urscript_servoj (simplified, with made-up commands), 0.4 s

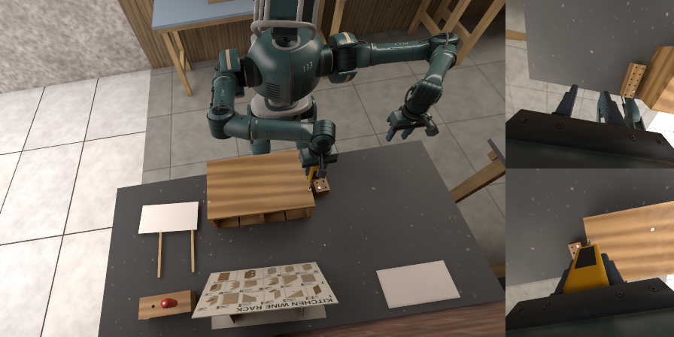R joints 106 8 -92 81 -75 92 70, 456 27 299, 2 -1 -100, 4 -100 1, 42. L joints 127 71 -109 114 -73 100 42, 378 334 318, 0 0 -100, 0 -100 0, 44. Torso joints 429. Base. Camera 862 -168 1105, -49 -2 -87, 11 99 -8
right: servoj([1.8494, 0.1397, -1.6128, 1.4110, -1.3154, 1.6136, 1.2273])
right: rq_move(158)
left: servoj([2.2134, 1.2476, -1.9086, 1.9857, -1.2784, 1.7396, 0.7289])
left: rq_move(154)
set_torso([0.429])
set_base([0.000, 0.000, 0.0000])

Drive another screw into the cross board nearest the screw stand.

right: servoj([1.8234, 0.1417, -1.6334, 1.4130, -1.3283, 1.5877, 1.2627])
right: rq_move(180)
left: servoj([2.2104, 1.2416, -1.9098, 1.9758, -1.2778, 1.7384, 0.7242])
set_torso([0.428])
set_base([0.000, 0.000, 0.0001])
